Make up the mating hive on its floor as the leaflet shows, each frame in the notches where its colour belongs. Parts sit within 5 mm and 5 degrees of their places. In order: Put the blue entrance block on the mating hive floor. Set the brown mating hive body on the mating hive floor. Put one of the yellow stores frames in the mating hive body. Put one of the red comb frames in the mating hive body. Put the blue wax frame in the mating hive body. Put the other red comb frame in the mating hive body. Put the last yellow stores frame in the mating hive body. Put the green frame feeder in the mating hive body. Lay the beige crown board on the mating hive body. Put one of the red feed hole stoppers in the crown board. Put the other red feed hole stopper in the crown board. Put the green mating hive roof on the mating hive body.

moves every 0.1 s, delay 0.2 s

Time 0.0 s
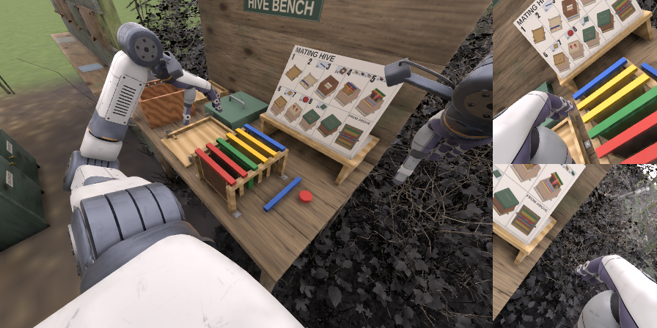C546 R583565311500600500575500566096t515488623i521606624m504606625r487607622l472604602e613530228 L469573374500600500425500434096t515512623i521394624m504394625r487393622l472396602e407584324 E548545

hold
B500502499
B500506498
B500511496
B500517494
B500523491
B499529489
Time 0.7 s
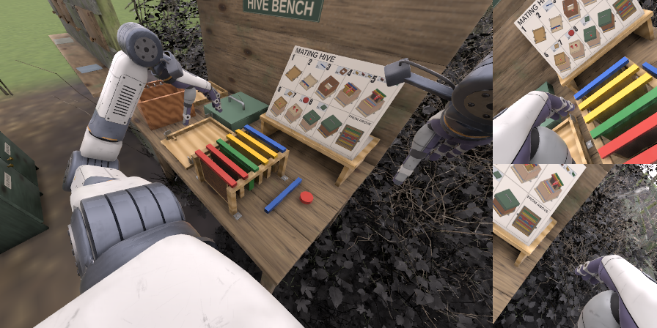C546 R583565311500600500575500566096t515488623i521606624m504606625r487607622l472604602e613530229 L469573374500600500425500434096t515512623i521394624m504394625r487393622l472396602e407584325 E548545

B499535487
B499540485
B498544483
B498549481
B497553480
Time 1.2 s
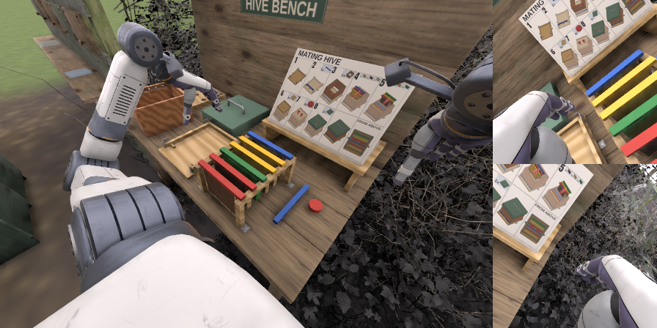C546 R583565311500600500575500566096t515488623i521606624m504606625r487607622l472604602e613530228 L469573374500600500425500434096t515512623i521394624m504394625r487393622l472396602e407584324 E548545

B495558478
B494561477
B493565476
B491568475
B490570474
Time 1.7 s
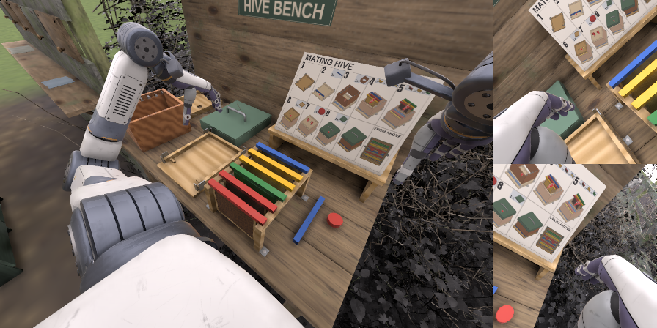C546 R583565311500600500575500566096t515488623i521606624m504606625r487607622l472604602e613530228 L469573374500600500425500434096t515512623i521394624m504394625r487393622l472396602e407584325 E548545

B488572473
B486572473
B485573473
B483575472
B482574472
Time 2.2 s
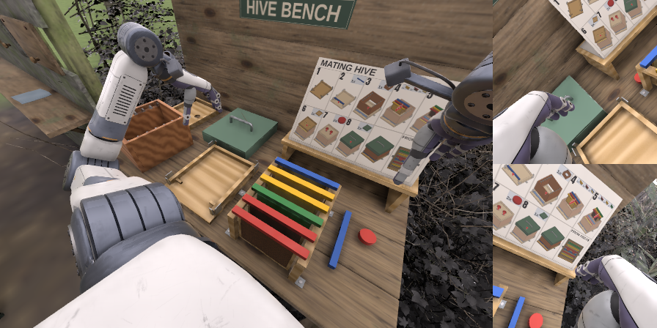C546 R583565311500600500575500566096t515488623i521606624m504606625r487607622l472604602e613530229 L469573374500600500425500434096t515512623i521394624m504394625r487393622l472396602e407584325 E548545

B481572472
B479571473
B477570473
B477567474
B477565474
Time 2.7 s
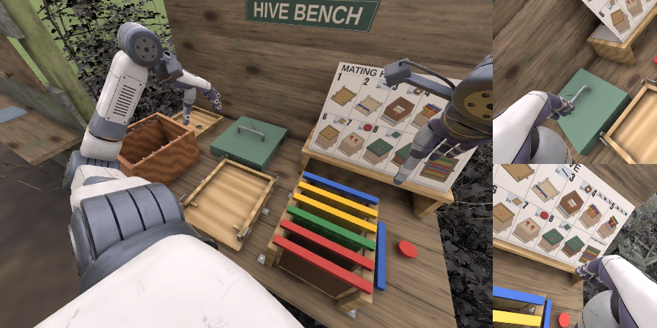C546 R583565311500600500575500566096t515488623i521606624m504606625r487607622l472604602e613530228 L469573374500600500425500434096t515512623i521394624m504394625r487393622l472396602e407584324 E548545

B476562475
B476558477
B477554478
B478550479
B479546481
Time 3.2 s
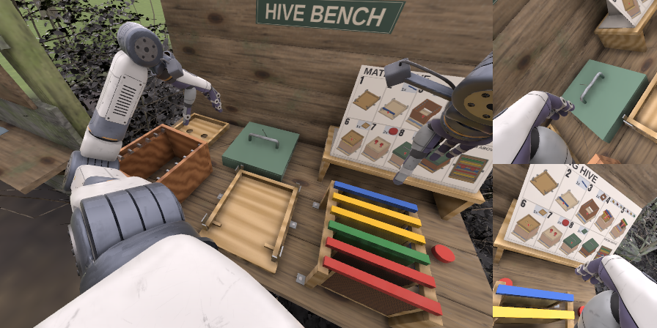C546 R583565311500600500575500566096t515488623i521606624m504606625r487607622l472604602e613530228 L469573374500600500425500434096t515512623i521394624m504394625r487393622l472396602e407584324 E548545

B480541483
B481536485
B484532486
B487527489
B488522491
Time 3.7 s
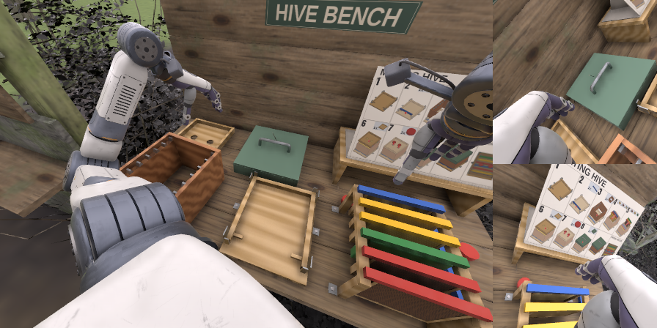C546 R583564311500600500575500566096t515488623i521606624m504606625r487607622l472604602e614530228 L469573374500600500425500434096t515512623i521394624m504394625r487393622l472396602e408584325 E548545

B490516493
B493511495
B497506497
hold
hold
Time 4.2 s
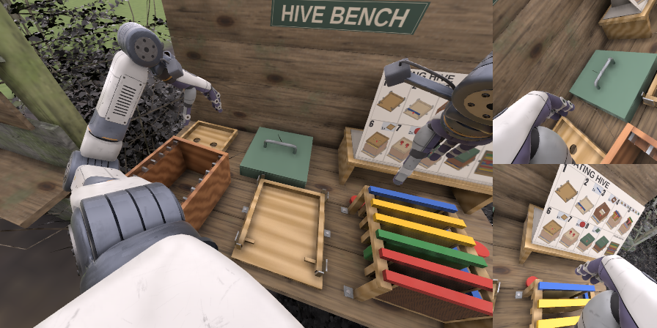C546 R583564311500600500575500566096t515488623i521606624m504606625r487607622l472604602e614530229 L469573374500600500425500434096t515512623i521394624m504394625r487393622l472396602e408584325 E548545

hold
hold
hold
hold
hold
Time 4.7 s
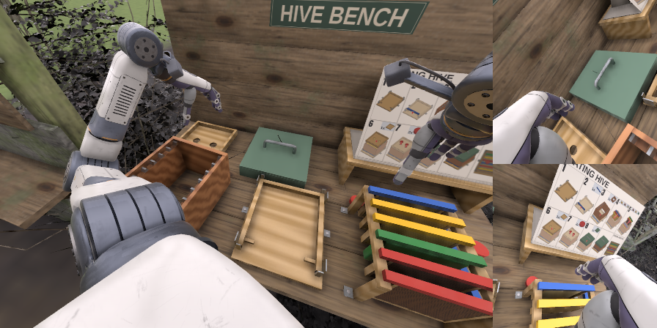C546 R583565311500600500575500566096t515488623i521606624m504606625r487607622l472604602e613530228 L469573374500600500425500434096t515512623i521394624m504394625r487393622l472396602e407584325 E548545

hold
hold
hold
hold
E493503
E470512
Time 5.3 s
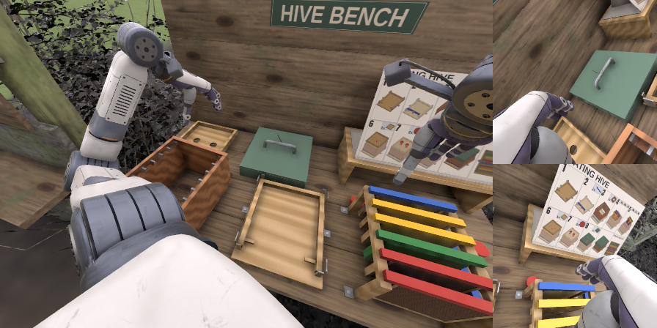C546 R583565311500600500575500566096t515488623i521606624m504606625r487607622l472604602e613530228 L469573374500600500425500434096t515512623i521394624m504394625r487393622l472396602e407584324 E548545

E439524
E411535
E400539
E412535
E442523
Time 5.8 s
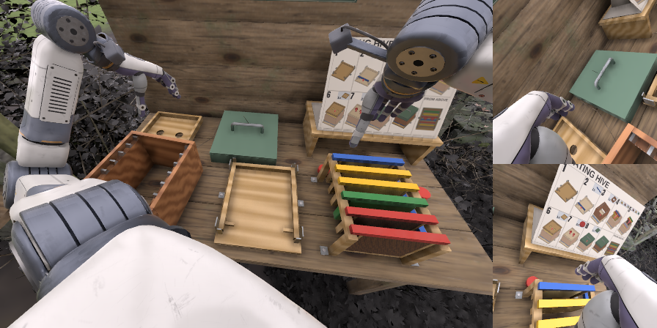C553 R553562334500600500551500586096t515488623i521606624m504606625r487607622l472604602e607528264 L426570359500600500449500414096t515512623i521394624m504394625r487393622l472396602e382582293 E530552

hold
hold
hold
hold
hold
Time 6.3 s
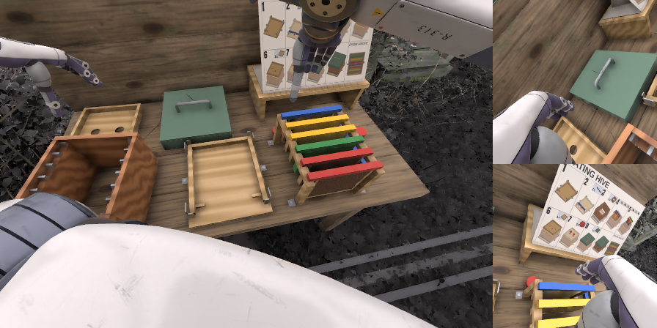C558 R531560344500600500533500594096t515488623i521606624m504606625r487607622l472604602e598526286 L401569342500600500467500406096t515512623i521394624m504394625r487393622l472396602e371580269 E519557

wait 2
Le497494495
Le494488489
Le492484485
Le493484487
Le493484486
Le494484487
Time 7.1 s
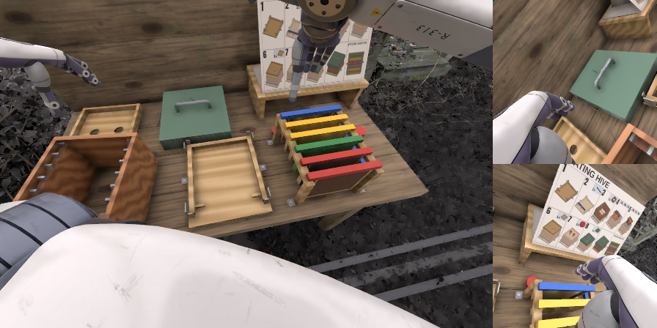C558 R531560344500600500533500594096t515488623i521606624m504606625r487607622l472604602e598526286 L401569342500600500467500406096t515512623i521394624m504394625r487393622l472396602e369575264 E519557

Le494483487
Le495484488
Le496484489
Le496484488
Le497483490
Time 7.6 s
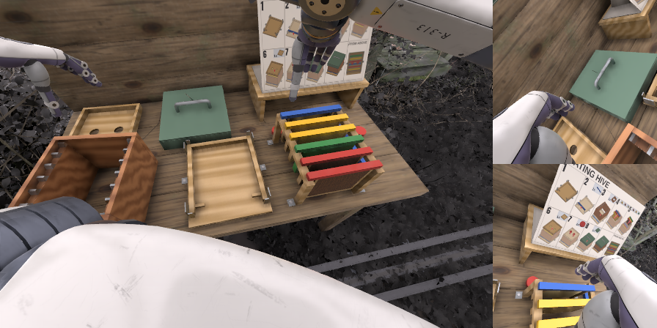C558 R531560344500600500533500594096t515488623i521606624m504606625r487607622l472604602e598526286 L401569342500600500467500406096t515512623i521394624m504394625r487393622l472396602e366567258 E519557

Le497483489
hold
hold
hold
R502501501t500501500i500499500m500499500r500499500l500499500 L500501500t500499500i500501500m500501500r500501500l500501500
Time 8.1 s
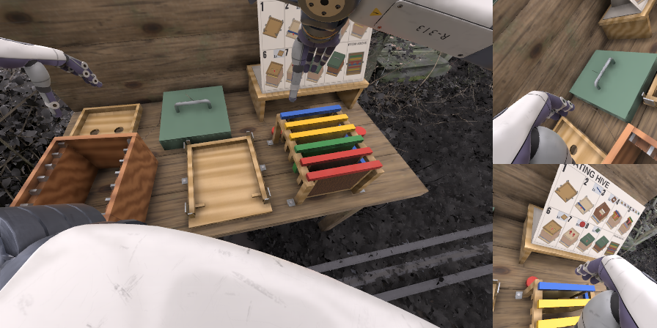C558 R531561344500600500533500594096t515488623i521606624m504606625r487607622l472604602e598526286 L401569342500600500467500406096t515512623i521394624m504394625r487393622l472396602e365561254 E519557

R510505502499503501500t500512501i500488501m500488500r500488500l500491505 L497506500498497500500t500489501i500512501m500512500r500512500l500509505
R520510503499507501500t500512501i500486501l500492504 L495511500497494500500t500488501i500514501r500512500l500508504
R535518505498512502500t500514501i500487500m500488500r500489500 L491520499494490501500t500486501i500513500m500512500r500512500e501507500
R546523507497515502500t500513500i500488500m500488500r500488500l501489503 L488527499492488501500t500487500i500512500m500512500r500512500l501511503e502513502
R553526509497517503500t500513500i500488500m500488500r500488500l500487502 L485532500491486502500t500488500i500512500m500512500r500512500l500513502e503517504
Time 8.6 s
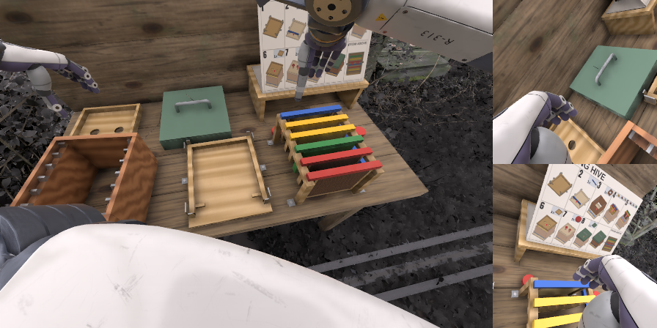C558 R538564345499600499541502591077t515501624i521591625m504594625r488594622l472594607e602529284 L399573342500600496474496404077t515499624i521409625m504406625r487406622l472406607e365562254 E519557

R554527509497517503500t500512500i500488500m500488500r500489500l500488501 L484533500491485502500t500489500i500506500m500512500r500512500l500511501e503515503
R553528508497517503500t500511500i500488500m500488500r500488500l500493499 L485533499491484501500t500496500i500505500m500505500r500505500e504515505
R554527508497518503500t500509500i500495500m500489500r500489500l500493499 L485531498491485501500t500497500i500504500m500505500r500504500e504516505
R554527508497518503500t500502500i500496500m500495500r500495500l500497500 L489524499493489501500t500501500i500501500m500501500e503512504
R554527508496518503500t500502500m500497500r500497500l500497500 L492517500495492501500t500491499i500504499m500504499r500502500e502507503
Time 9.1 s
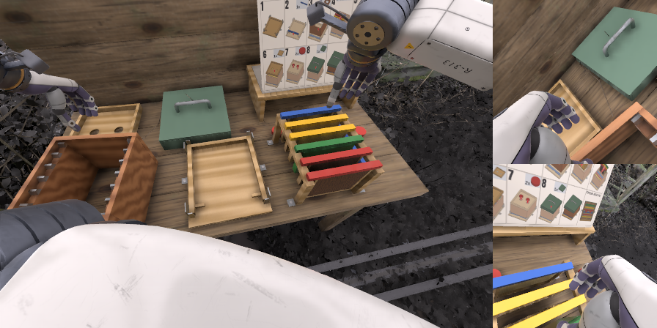C558 R564577348492600495565509575039t515519625i521573625m504574625r488575622l473577609e614537277 L392589341501598480499480402050t515486624i521421625m504420625r488420622l473420610e367570255 E519557

R552526508496518503500t500502500i500497500 L496508500t500498500i500501500m500501500e501503502
R550525508497519503500t501512498i500494499m500496499 Lt500491499i500505500m500503500
R543524506497519503500t500504499i500498499m500498499 Lt500502500i500499500m500499500
R538524506497519502500t500498500i500502500m500501500 Lm500499500
R534529505497514502500
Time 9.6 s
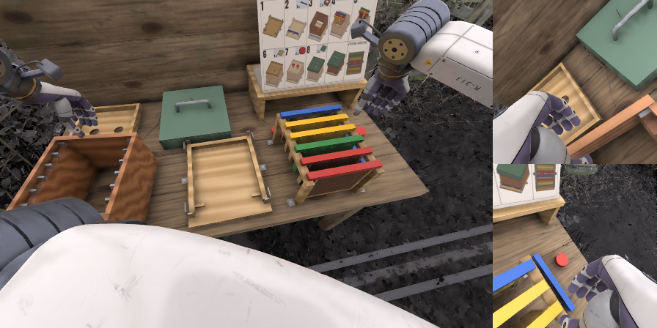C558 R589590352484598492585518550026t516527623i521568625m504570625r488572622l473574609e620544272 L390593341502597476506476403040t515479624i521425625m504424625r488422622l473420610e367572256 E519557

R533537505498509501500
R529546504499505500500
R522552504 L501500500
R512556502
R505556501
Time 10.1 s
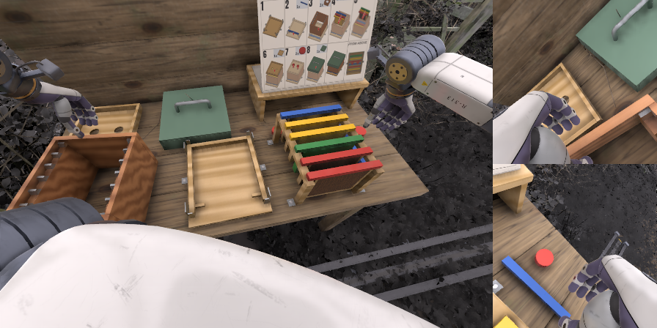C558 R604609354481598492591521536034t515522624i521571625m504572625r488572622l473574609e620552271 L390593341502597476506476403045t515483624i521423625m504423625r488422622l473420610e367572256 E519557

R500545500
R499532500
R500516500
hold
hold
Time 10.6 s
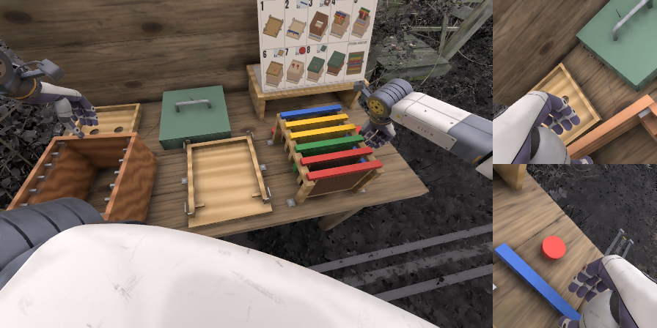C558 R605629354481598492591521536034t515522624i521571625m504572625r488572622l473574609e619561271 L390593341502597476506476403045t515483624i521423625m504423625r488422622l473420610e367572256 E519557

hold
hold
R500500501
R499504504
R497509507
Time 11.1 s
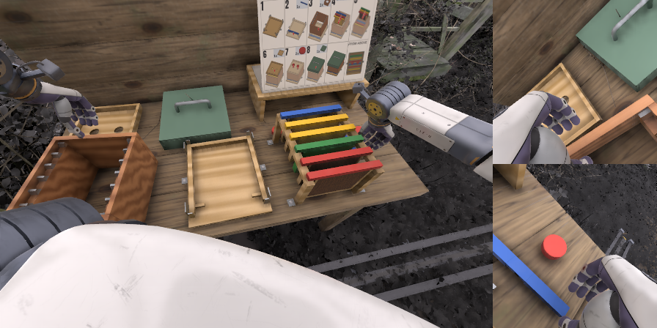C558 R605629354481598492591520536034t515522624i521571625m504572625r488572622l473574609e619561271 L390593341502597476506476403045t515483624i521423625m504423625r488422622l473420610e367572256 E519557

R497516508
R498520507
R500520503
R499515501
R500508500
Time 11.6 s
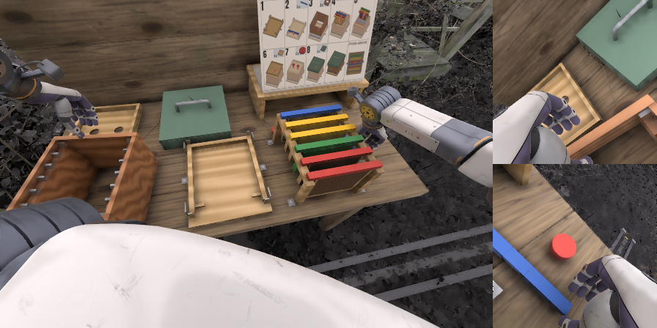C558 R604636357481598492591521536034t515522624i521571625m504572625r488572622l473574609e616565274 L390593341502597476506476403045t515483624i521423625m504423625r488422622l473420610e367572256 E519557

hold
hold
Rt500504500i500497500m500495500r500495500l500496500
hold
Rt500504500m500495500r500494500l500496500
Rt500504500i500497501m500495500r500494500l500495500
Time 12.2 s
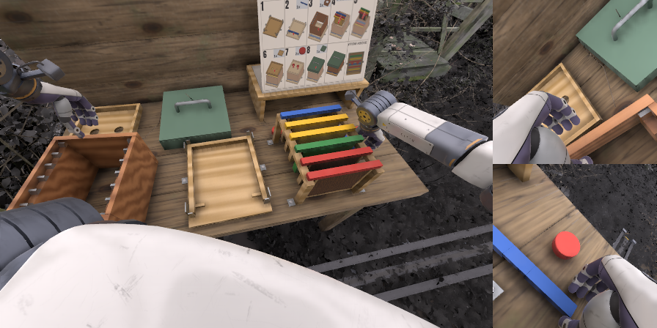C558 R604638358482598493591520536030t515524624i521569625m504569625r488569622l473572609e615566274 L390593341502597476506476403045t515483624i521423625m504423625r488422622l473420610e367572256 E519557

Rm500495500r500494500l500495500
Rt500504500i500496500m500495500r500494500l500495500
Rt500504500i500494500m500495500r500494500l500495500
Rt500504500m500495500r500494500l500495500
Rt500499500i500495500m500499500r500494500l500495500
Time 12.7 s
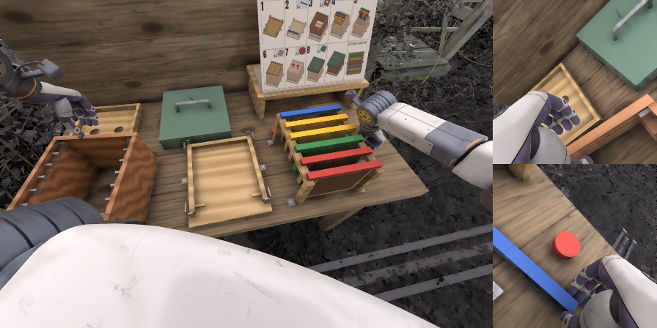C558 R604638358482598493591520536018t515530624i521565625m504561625r488560622l473565609e615566274 L390593341502597476506476403045t515483624i521423625m504423625r488422622l473420610e367572256 E519557

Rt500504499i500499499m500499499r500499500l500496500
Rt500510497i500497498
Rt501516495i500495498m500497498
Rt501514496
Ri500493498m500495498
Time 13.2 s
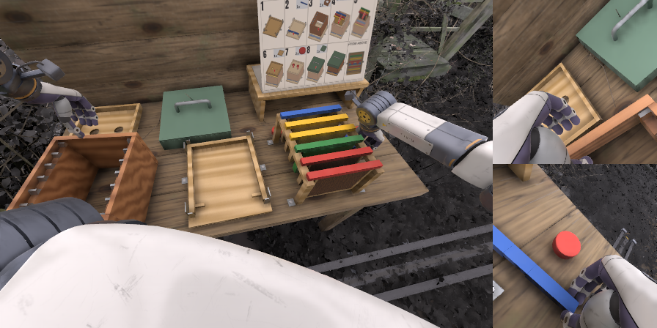C558 R604638357481598492591520536015t515531624i521562625m504560625r488556622l473558609e615566274 L390593341502597476506476403045t515483624i521423625m504423625r488422622l473420610e367572256 E519557

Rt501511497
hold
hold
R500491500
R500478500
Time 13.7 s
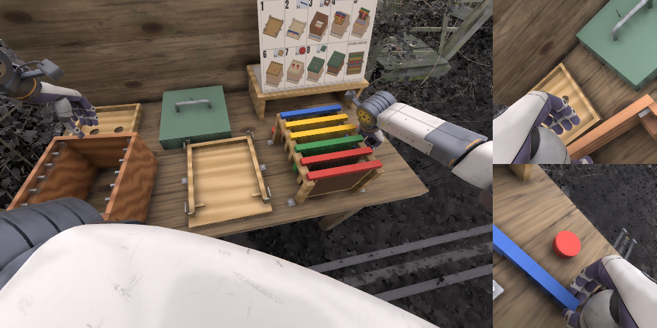C558 R604638357481598492591520536013t516532624i521562625m504559625r488556622l473558609e615566274 L390593341502597476506476403045t515483624i521423625m504423625r488422622l473420610e367572256 E519557

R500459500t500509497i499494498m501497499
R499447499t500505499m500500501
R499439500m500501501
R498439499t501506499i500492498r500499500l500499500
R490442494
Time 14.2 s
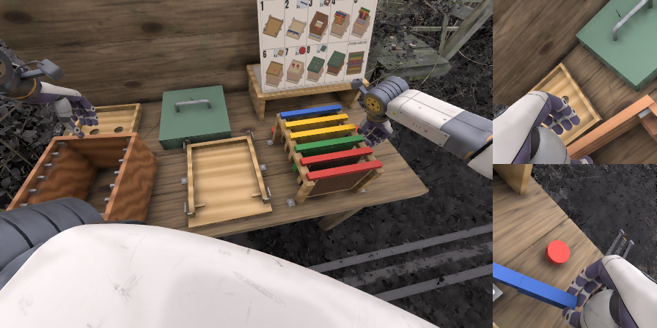C558 R604622357481598492591520536011t515534623i521562625m504557624r488556622l473558609e618557273 L390593341502597476506476403045t515483624i521423625m504423625r488422622l473420610e367572256 E519557

R481448489500499501500
R473460484500495501500t500509497i499492498m500499500r500499500l500499500
R471474482500491500500t500510497i499491498
R472487483500486500500t500512496i499490497l500499500
R474494485499482500500t501511497m500497500r500499500l500499500
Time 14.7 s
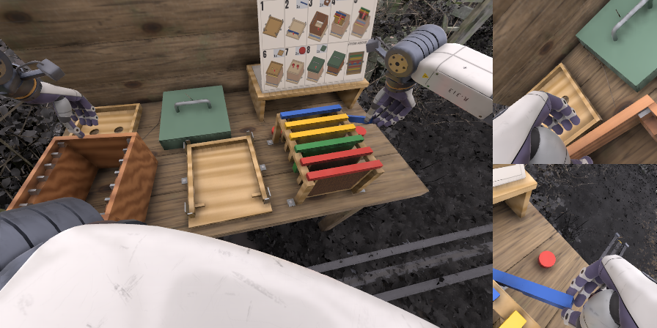C558 R596597352481598492589521540011t516534624i521563626m504556624r488555622l472557609e620546271 L390593341502597476506476403045t515483624i521423625m504423625r488422622l473420610e367572256 E519557

R471498482499479501500m500497499r500498500l500498500
R464499479500479501500t499495503i501501502m500497501r500496500l500497500
R458499476500479500500t499496503i501501502m500497501l500497500
R454499474500479500500t499498502i501499501m500497501
R452499474500480500500t500502501i500496500
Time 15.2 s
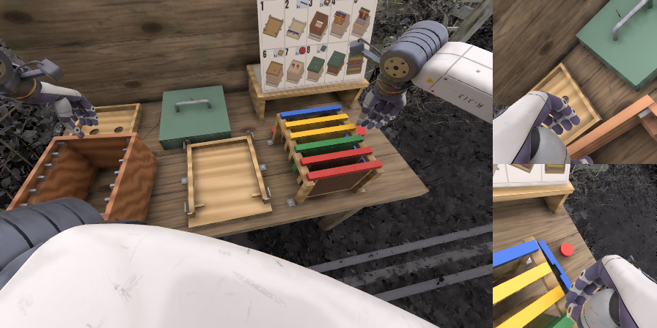C558 R580594343485598486572520566000t515541623i521556625m504553625r487552622l472554609e622546268 L390593341502597476506476403045t515483624i521423625m504423625r488422622l473420610e367572256 E519557

R467500482499486501500t500504500i500496500
R485500492t500502500
Rt501506498i500498499m500498499
Rt501511496i499495498m500497499
R501498500500500500500t501508497i499496498m500498499
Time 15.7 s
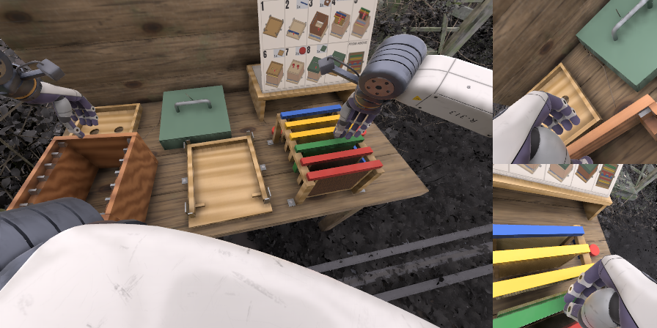C558 R565594334488598483555521581000t515541625i521553626m504550625r488550622l472553609e622546269 L390593341502597476506476403045t515483624i521423625m504423625r488422622l473420610e367572256 E519557

R502489501t500503499i500498499m500499499
R507482504500501500500t501502500m501500500r500501500
R520484511500504500500t500496500i500504500m500506500r500506500l499506501
R531493516500508500500t500486501i500512501m500514502r500512500l499513501
R535501519500514500500t500481500i500516500m500517500r500519500l500516500
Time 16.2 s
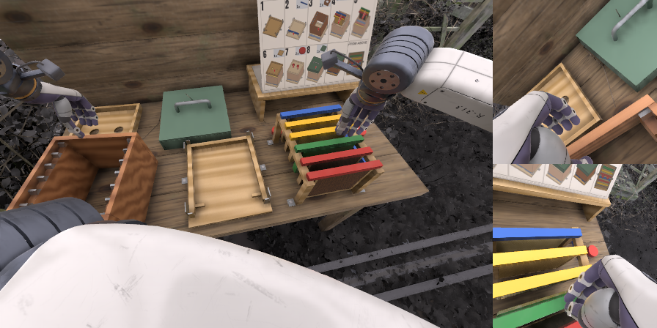C558 R567589336488598483556521580000t515543624i521553625m504550625r488551622l472553609e622543269 L390593341502597476506476403045t515483624i521423625m504423625r488422622l473420610e367572256 E519557

R534506519500518500500t500484500i500514500m500515500
R537510520500520500500r500509500l501508499
R542513522500521499500i500503500l501505499
R543515522500521499500
R539517521501520500500l500502500
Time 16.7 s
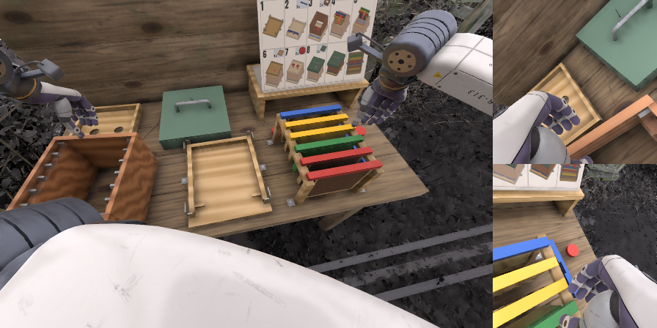C558 R584591345484598486575521563032t515523624i521571625m504571625r487571622l472571609e623545268 L390593341502597476506476403045t515483624i521423625m504423625r488422622l473420610e367572256 E519557

R534521519501519500500
R530529517501516499500
R524540513500509499500
R519550511
R511556506
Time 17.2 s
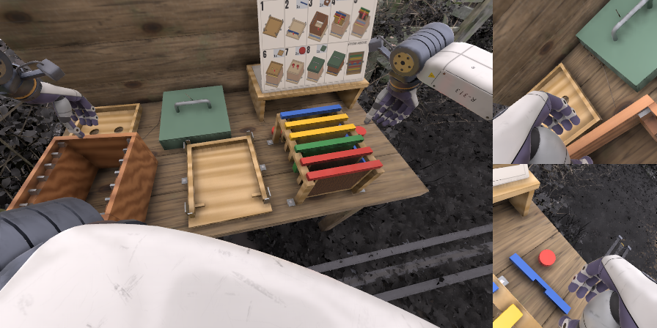C558 R602602354481598492591521537034t515522624i521571625m504571625r487572622l472574609e620550272 L390593341502597476506476403045t515483624i521423625m504423625r488422622l473420610e367572256 E519557

R505555502
R500545500
R499531500
R500515500
hold
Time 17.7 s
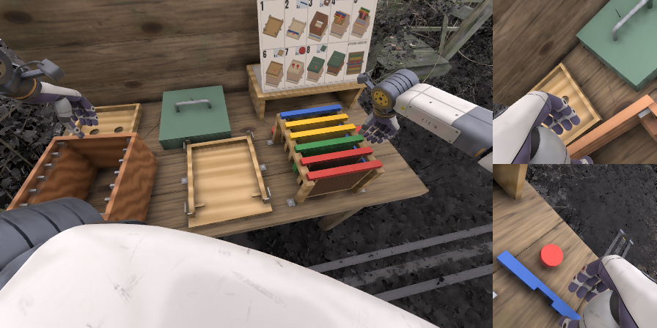C558 R606626356481598492591521536034t515522624i521571625m504571625r487572622l472574609e618561273 L390593341502597476506476403045t515483624i521423625m504423625r488422622l473420610e367572256 E519557

hold
hold
hold
R500501500
R502509499501500497500
R504518499502500495500
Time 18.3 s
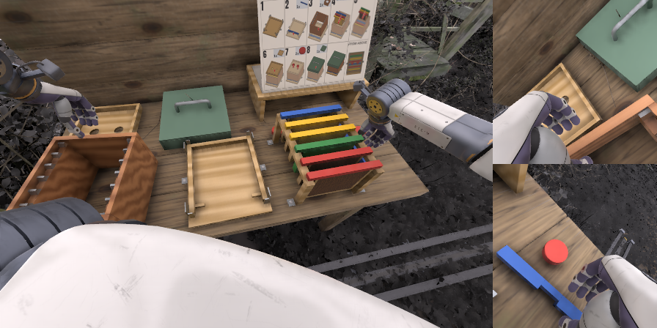C558 R606629356481598492591521536034t515522624i521571625m504571625r487572622l472574609e618562272 L390593341502597476506476403045t515483624i521423625m504423625r488422622l473420610e367572256 E519557

R503522499503500494500
R502520500503500495500
R502513500502500495500
R505506501501500496500
R510502503501500497500
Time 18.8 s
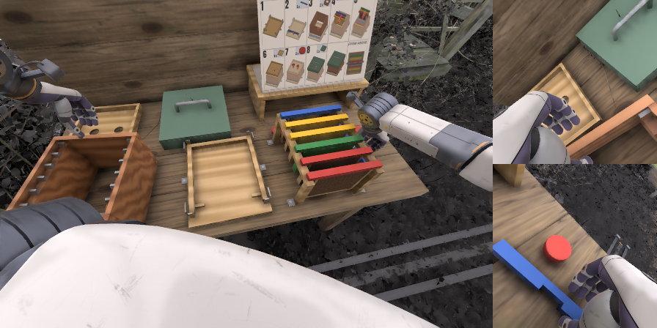C558 R608637356489599496592512537034t515522624i521571625m504571625r487572622l472574609e617565273 L390593341502597476506476403045t515483624i521423625m504423625r488422622l473420610e367572256 E519557

R513501505
R515500506
R514500505
R511500504
R507499503
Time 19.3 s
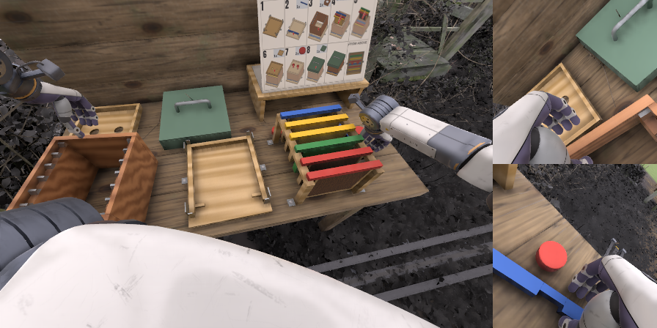C558 R614638358492600497592509537034t515522624i521571625m504571625r487572622l472574609e617565273 L390593341502597476506476403045t515483624i521423625m504423625r488422622l473420610e367572256 E519557

R503494501
R501489500
R505489502
R510495505
R509501504
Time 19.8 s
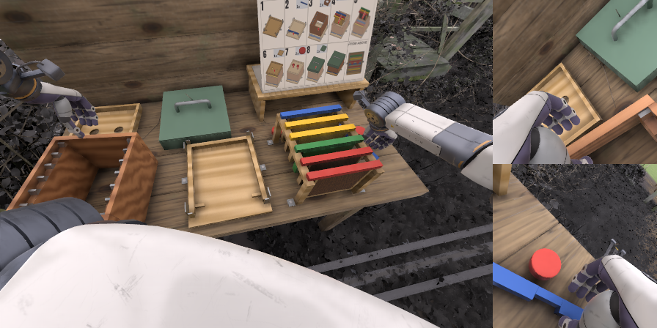C558 R616635359492600497592509537034t515522624i521571625m504571625r487572622l472574609e617564273 L390593341502597476506476403045t515483624i521423625m504423625r488422622l473420610e367572256 E519557

R503505502
R496505498
R492504496
R490504494
R489503495
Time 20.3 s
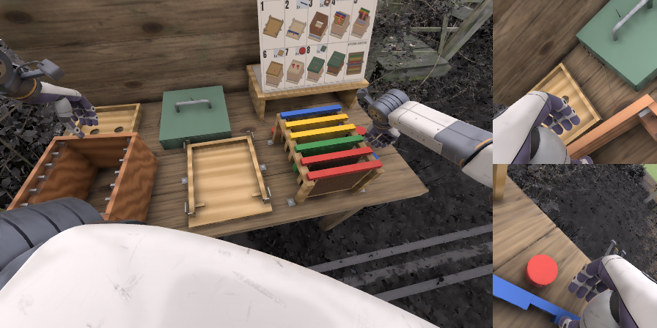C558 R617635360491600497592509537034t514522624i521571625m504571625r487572622l472574609e617564273 L390593341502597476506476403045t515483624i521423625m504423625r488422622l473420610e367572256 E519557

R489501494
R488499494
R490491495
R492485497
R495485499500497500500
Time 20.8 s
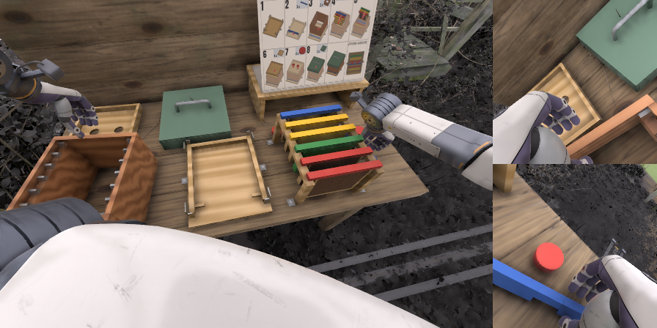C558 R611635357492600497592509537034t515522624i521571625m504571625r487572622l472574609e618564272 L390593341502597476506476403045t515483624i521423625m504423625r488422622l473420610e367572256 E519557

R497492499500493500500
R498494500500488500500
R500494499500486500500
R500494500500487500500
R499496500500490500500
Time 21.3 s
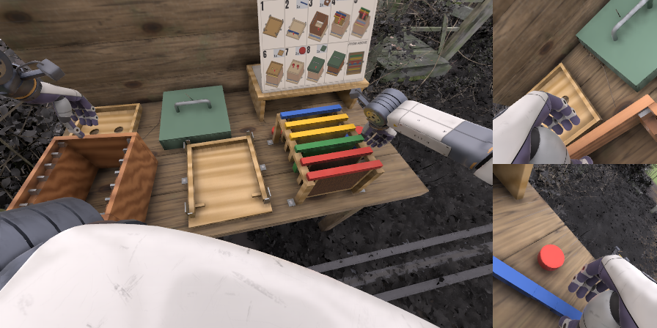C558 R610630356493600496587508549034t515522624i521571625m504571625r487572622l472574609e621561269 L390593341502597476506476403045t515483624i521423625m504423625r488422622l473420610e367572256 E519557

R499498500
hold
hold
R500506499500498500500
R499512497500497500500
R499518497500497500500
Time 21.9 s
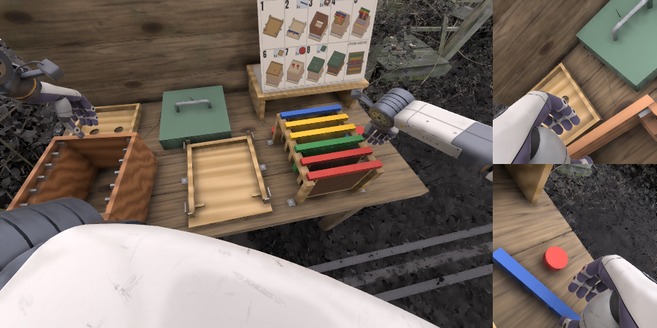C558 R610629356493600495582508557034t515522624i521571625m504571625r487572622l472574609e622560268 L390593341502597476506476403045t515483624i521423625m504423625r488422622l473420610e367572256 E519557

R500520498
R500518499500499500500
R500514500
R500507500
hold
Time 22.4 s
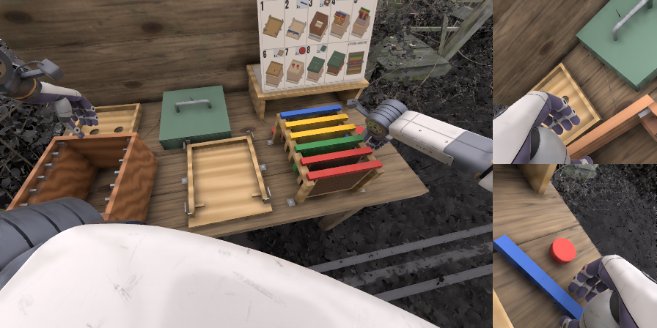C558 R609637355493600495580509560034t515522624i521571625m504571625r487572622l472574609e622564267 L390593341502597476506476403045t515483624i521423625m504423625r488422622l473420610e367572256 E519557

hold
R500501500t500505500i500496500m500495500r500494500l500495500
hold
Ri500495500m500495500r500494500l500495500
Rt500504500i500495500m500495500r500494500l500495500
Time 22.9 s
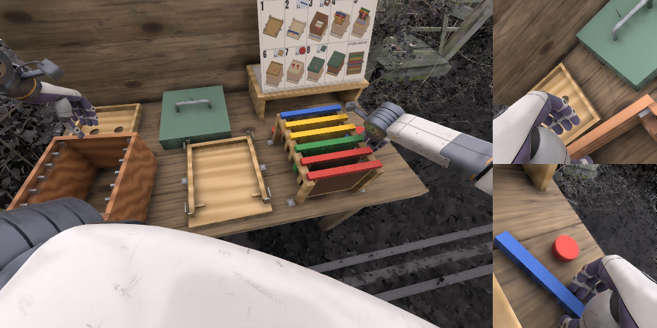C558 R609638355493600495580508560027t515526624i521569625m504567625r487567622l472570609e622564268 L390593341502597476506476403045t515483624i521423625m504423625r488422622l473420610e367572256 E519557

Ri500495500m500495500r500494500l500495500
Rt500504500i500495500m500495500r500494499l500495500
Rt500504500i500495500m500494500r500494499l500494500
Rt500504500i500495500m500495500r500494500l500494500
Rt500501500i500499500m500499500r500497500l500495500
